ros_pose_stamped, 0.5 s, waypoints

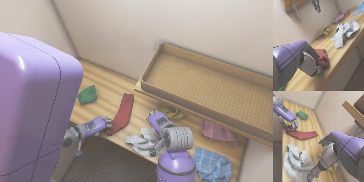R 380 -130 962, 0 0 -100, 65 76 0, 96, tips 15 -12 123, 21 106 124, 4 107 125, -13 107 122. L 333 95 819, 30 -16 -94, -82 45 -34, 9, tips 16 -37 122, 21 -60 124, 4 -63 124, -12 -62 122. Base. Camera 132 -212 1748, 42 26 -87, 44 -90 -5
right_pose: {position: {x: 0.3798, y: -0.1305, z: 0.9624}, orientation: {x: -0.344, y: -0.939, z: 0.000, w: 0.001}}
right_gripper: {position: 0.0960}
right_thumb: {thumb_x: 0.0151, thumb_y: -0.0121, thumb_z: 0.1231}
right_index: {index_x: 0.0210, index_y: 0.1060, index_z: 0.1241}
right_middle: {middle_x: 0.0040, middle_y: 0.1065, middle_z: 0.1253}
right_ring: {ring_x: -0.0125, ring_y: 0.1067, ring_z: 0.1216}
left_pose: {position: {x: 0.3327, y: 0.0951, z: 0.8192}, orientation: {x: -0.502, y: 0.848, z: -0.148, w: 0.089}}
left_gripper: {position: 0.0089}
left_thumb: {thumb_x: 0.0156, thumb_y: -0.0374, thumb_z: 0.1216}
left_index: {index_x: 0.0209, index_y: -0.0596, index_z: 0.1237}
left_middle: {middle_x: 0.0042, middle_y: -0.0629, middle_z: 0.1242}
left_ring: {ring_x: -0.0120, ring_y: -0.0615, ring_z: 0.1219}
base: {forward: 0.0000, left: 0.0000, turn_left: 0.000}

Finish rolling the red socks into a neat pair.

right_pose: {position: {x: 0.3804, y: -0.1303, z: 0.9629}, orientation: {x: -0.344, y: -0.939, z: 0.003, w: -0.002}}
right_thumb: {thumb_x: 0.0149, thumb_y: -0.0120, thumb_z: 0.1231}
right_index: {index_x: 0.0211, index_y: 0.1056, index_z: 0.1243}
right_middle: {middle_x: 0.0039, middle_y: 0.1063, middle_z: 0.1253}
right_ring: {ring_x: -0.0126, ring_y: 0.1067, ring_z: 0.1216}
left_pose: {position: {x: 0.3340, y: 0.0948, z: 0.8194}, orientation: {x: -0.496, y: 0.851, z: -0.151, w: 0.088}}
left_gripper: {position: 0.0025}
left_thumb: {thumb_x: 0.0157, thumb_y: -0.0387, thumb_z: 0.1222}
left_index: {index_x: 0.0208, index_y: -0.0587, index_z: 0.1240}
left_middle: {middle_x: 0.0041, middle_y: -0.0601, middle_z: 0.1244}
left_ring: {ring_x: -0.0120, ring_y: -0.0585, ring_z: 0.1220}
base: {forward: -0.0005, left: 0.0002, turn_left: 0.000}
